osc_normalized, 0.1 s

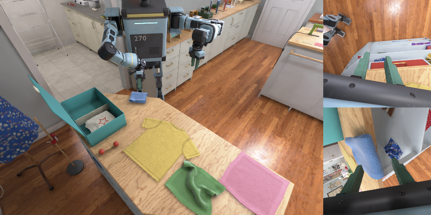R 378 -95 28, 81 -11 -58, -57 8 -81, 62. L 458 306 241, 0 1 -100, 94 35 0, 32. Base. Camera 1422 -64 818, -71 10 -70, 14 99 0

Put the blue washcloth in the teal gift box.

[0.044, -0.003, -0.010, 0.000, 0.000, 0.000, -0.12, 0.000, 0.000, 0.000, 0.000, 0.000, 0.000, 0.41, 0.000, 0.000, 0.000]
